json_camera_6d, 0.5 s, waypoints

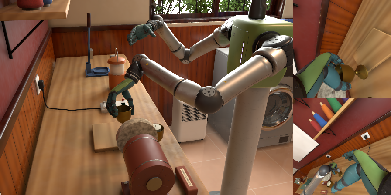R -22 -294 1254, 14 62 -77, -99 11 -9, 96, tips 15 -12 123, 21 106 124, 4 106 125, -13 107 122, -28 104 102. L -102 63 1027, 13 99 -10, 96 -11 25, 55, tips 16 -2 125, 21 -72 125, 4 -71 125, -13 -68 121, -28 -68 109. Camera 642, 0 -90 -43
{"right": {"position": [-0.022, -0.294, 1.254], "rotation": [-0.033, -0.773, -0.633, -0.990, 0.114, -0.088], "gripper": 0.096, "thumb": [0.015, -0.012, 0.123], "index": [0.021, 0.106, 0.124], "middle": [0.004, 0.106, 0.125], "ring": [-0.013, 0.107, 0.122], "little": [-0.028, 0.104, 0.102]}, "left": {"position": [-0.102, 0.063, 1.027], "rotation": [-0.241, 0.129, 0.962, 0.961, -0.106, 0.255], "gripper": 0.055, "thumb": [0.016, -0.002, 0.125], "index": [0.021, -0.072, 0.125], "middle": [0.004, -0.071, 0.125], "ring": [-0.013, -0.068, 0.121], "little": [-0.028, -0.068, 0.109]}}

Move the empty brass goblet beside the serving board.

{"right": {"position": [-0.022, -0.294, 1.254], "rotation": [-0.033, -0.773, -0.633, -0.990, 0.114, -0.087], "gripper": 0.096, "thumb": [0.015, -0.012, 0.123], "index": [0.021, 0.106, 0.124], "middle": [0.004, 0.106, 0.125], "ring": [-0.013, 0.107, 0.122], "little": [-0.028, 0.104, 0.102]}, "left": {"position": [-0.058, 0.056, 1.102], "rotation": [-0.192, 0.127, 0.973, 0.974, -0.095, 0.204], "gripper": 0.040, "thumb": [0.013, -0.016, 0.125], "index": [0.020, -0.065, 0.123], "middle": [0.004, -0.066, 0.124], "ring": [-0.012, -0.066, 0.121], "little": [-0.028, -0.068, 0.109]}}
